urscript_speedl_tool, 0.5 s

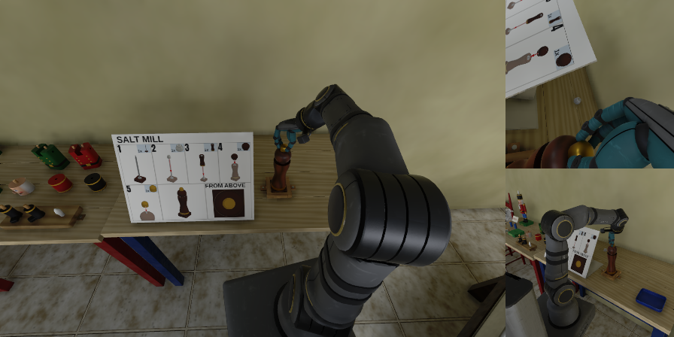R 98 427 481, 1 100 1, -68 0 73, 17, tips 15 25 104, 21 53 105, 5 56 105. Base. Camera 1445, 0 74 67, 100 0 0

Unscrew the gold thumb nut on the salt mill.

speedl(in_tool([0.000, 0.001, 0.000, 0.00, 0.00, 0.00]), a=5)
rq_move(158)
set_thumb([0.001, -0.020, 0.001])
set_index([-0.001, 0.021, 0.001])
set_middle([0.002, 0.017, 0.001])
set_base([0.000, 0.000, 0.000])
